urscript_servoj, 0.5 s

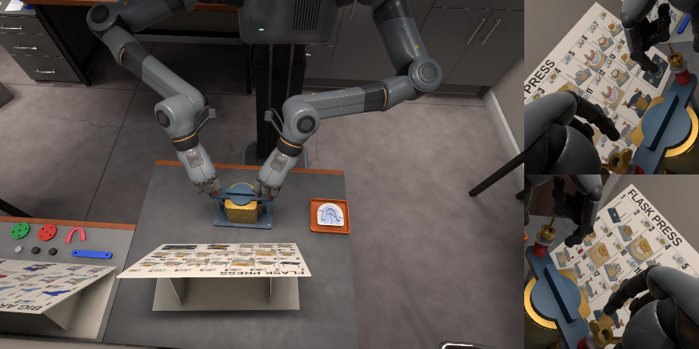R joints 25 75 -43 124 52 -49 32, 538 -220 200, -1 1 -100, 90 45 0, 31, tips 17 14 124, 26 79 125, 6 44 75, -13 40 67. L joints 54 37 -68 109 36 -64 51, 548 -57 201, -1 -1 -100, -83 55 0, 32, tips 17 -13 124, 26 -79 125, 6 -44 75, -13 -40 67. Torso joints 805. Base. Camera 931 -74 926, -50 0 -86, 0 100 0
servoj([0.4408, 1.3155, -0.7447, 2.1642, 0.9012, -0.8542, 0.5640]) # right
rq_move(172) # right
set_thumb([0.017, 0.014, 0.124]) # right
set_index([0.026, 0.079, 0.125]) # right
set_middle([0.006, 0.044, 0.075]) # right
set_ring([-0.013, 0.040, 0.067]) # right
servoj([0.9388, 0.6394, -1.1781, 1.8944, 0.6210, -1.1244, 0.8877]) # left
rq_move(170) # left
set_thumb([0.017, -0.013, 0.124]) # left
set_index([0.026, -0.079, 0.125]) # left
set_middle([0.006, -0.044, 0.075]) # left
set_ring([-0.013, -0.040, 0.067]) # left
set_torso([0.805])
set_base([0.000, 0.000, 0.0000])

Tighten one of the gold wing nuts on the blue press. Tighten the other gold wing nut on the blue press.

servoj([0.4321, 1.3428, -0.7327, 2.1799, 0.9225, -0.8540, 0.5587]) # right
servoj([0.9318, 0.6567, -1.1746, 1.9249, 0.6094, -1.1423, 0.9002]) # left
set_thumb([0.017, -0.012, 0.124]) # left
set_middle([0.006, -0.044, 0.074]) # left
set_ring([-0.013, -0.040, 0.066]) # left
set_base([0.000, 0.000, 0.0002])
